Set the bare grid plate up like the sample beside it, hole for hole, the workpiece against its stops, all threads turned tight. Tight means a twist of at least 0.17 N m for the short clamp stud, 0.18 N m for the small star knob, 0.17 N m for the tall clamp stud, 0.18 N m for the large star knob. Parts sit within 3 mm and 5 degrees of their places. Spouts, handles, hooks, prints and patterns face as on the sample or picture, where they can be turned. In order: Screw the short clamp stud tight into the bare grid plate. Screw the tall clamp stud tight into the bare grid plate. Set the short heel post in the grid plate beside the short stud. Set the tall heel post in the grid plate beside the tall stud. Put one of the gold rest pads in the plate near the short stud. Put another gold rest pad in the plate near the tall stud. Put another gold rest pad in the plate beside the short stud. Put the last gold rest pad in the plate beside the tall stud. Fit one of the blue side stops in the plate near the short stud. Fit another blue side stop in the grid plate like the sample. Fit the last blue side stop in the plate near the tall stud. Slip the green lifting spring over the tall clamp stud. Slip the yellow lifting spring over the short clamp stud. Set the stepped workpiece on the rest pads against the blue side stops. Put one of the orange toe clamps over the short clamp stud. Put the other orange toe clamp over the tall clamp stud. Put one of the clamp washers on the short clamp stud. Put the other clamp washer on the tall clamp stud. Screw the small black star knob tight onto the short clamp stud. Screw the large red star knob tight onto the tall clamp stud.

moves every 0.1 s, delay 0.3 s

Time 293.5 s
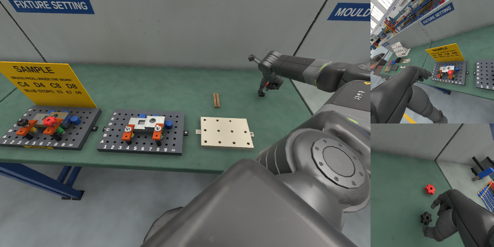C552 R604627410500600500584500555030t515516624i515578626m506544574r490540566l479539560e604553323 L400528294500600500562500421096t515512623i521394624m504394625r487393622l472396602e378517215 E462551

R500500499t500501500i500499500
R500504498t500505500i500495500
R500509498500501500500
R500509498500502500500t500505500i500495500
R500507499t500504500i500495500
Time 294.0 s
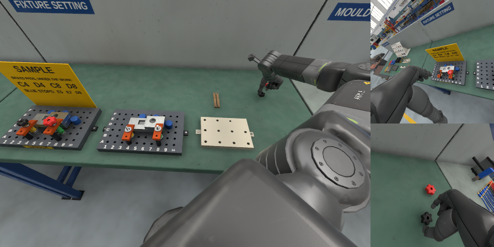C552 R604627410500600500584500555030t515516624i515578626m506544574r490540566l479539560e604553323 L400528294500600500562500421096t515512623i521394624m504394625r487393622l472396602e378517215 E462551

Rt500504500i500495500
Rt500504500i500495500
Rt500504500i500494500
Rt500504500i500494500
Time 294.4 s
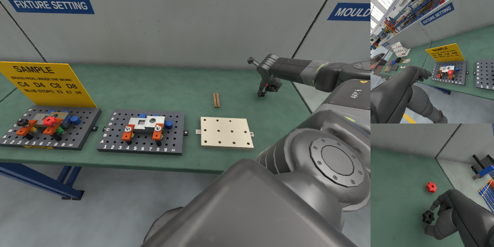C552 R604630409500600500585501553021t515521624i516572626m506544574r490540566l479539560e603553324 L400528294500600500562500421096t515512623i521394624m504394625r487393622l472396602e378517215 E462551

Rt500501500i500499500
Rt500506499i500494498m500500499r500500499
Rt501513497i502488496m500500497r500500497l501500497
Rt501518495i502483494
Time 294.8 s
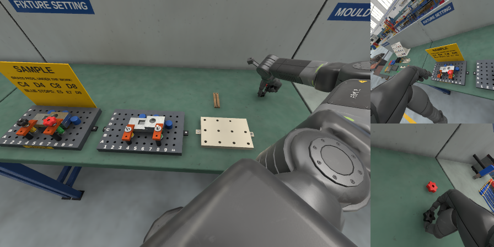C552 R604631409500600500585501553016t515525624i516567626m506544574r490540566l479539560e603553325 L400528294500600500562500421096t515512623i521394624m504394625r487393622l472396602e378517215 E462551

Ri502484495m500500497r500500497
Rt501518495i502484495m500500497r500500497l501500497
Rm500500497r500500497
Rm500500497r500500497
